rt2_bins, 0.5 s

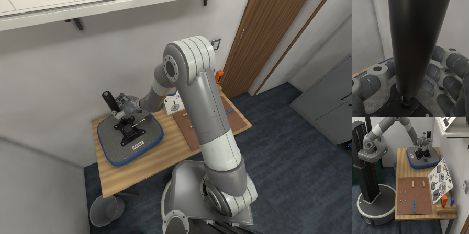R 457 564 278, 11 90 -42, 99 -11 1, 42, tips 0 -33 176, 30 31 178, 0 33 178, -30 28 178. Base. Head 5 57. Camera 10 164 932, 54 5 -84, 9 -100 0

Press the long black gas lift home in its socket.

0 128 128 112 128 128 128 209 128 128 128 128 128 128 128 128 128 128 128 128 128 128 128 128 128
